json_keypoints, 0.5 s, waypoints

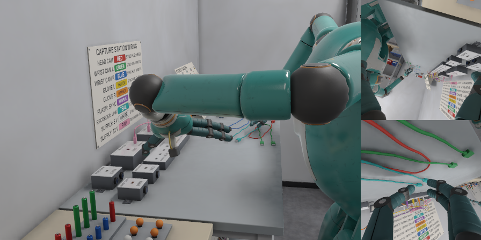R 295 -488 859, 49 56 -67, -57 78 25, 24, tips 0 -21 145, 12 20 146, -12 20 146. L 411 301 1000, -13 -73 -67, 97 6 -26, 126, tips 0 101 126, 12 -102 129, -12 -102 128. Base. Camera 209 1140 1275, 24 -94 -24, -97 -24 -3
{"right": {"points": [236.2, -555.9, 939.3, 307.2, -505.5, 854.0, 282.4, -471.2, 864.8], "thumb": [0.0, -20.9, 145.4], "index": [11.5, 20.2, 146.5], "middle": [-11.5, 19.7, 146.4]}, "left": {"points": [426.9, 388.6, 1080.5, 481.3, 304.8, 981.8, 340.3, 296.5, 1019.1], "thumb": [0.0, 101.5, 125.7], "index": [11.5, -102.1, 128.7], "middle": [-11.5, -102.4, 128.4]}, "base": [0.0, 0.0, 0.000]}

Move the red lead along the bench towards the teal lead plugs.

{"right": {"points": [240.4, -554.7, 920.9, 305.1, -496.9, 836.9, 291.7, -474.9, 846.1], "thumb": [0.0, -11.9, 145.4], "index": [11.5, 11.4, 146.5], "middle": [-11.5, 11.7, 146.4]}, "left": {"points": [427.0, 388.6, 1080.3, 481.4, 304.7, 981.6, 340.4, 296.5, 1019.0], "thumb": [0.0, 102.6, 125.3], "index": [11.5, -101.9, 128.6], "middle": [-11.5, -102.0, 128.4]}}
